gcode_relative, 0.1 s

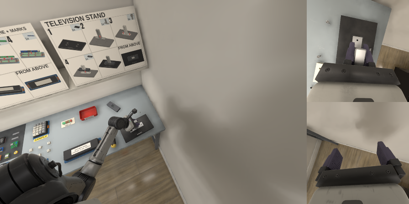R 171 -310 69, 77 2 -63, -1 -100 -5, 94. L 404 363 75, 60 -21 -77, -33 -94 0, 20. Base. Head 40 56. Camera 215 46 862, 43 36 -83, 64 -77 0

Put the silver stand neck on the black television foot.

T2 G91 G1 X0.0 Y0.0 Z0.0 A0.0 B0.0 C0.0 S45.7
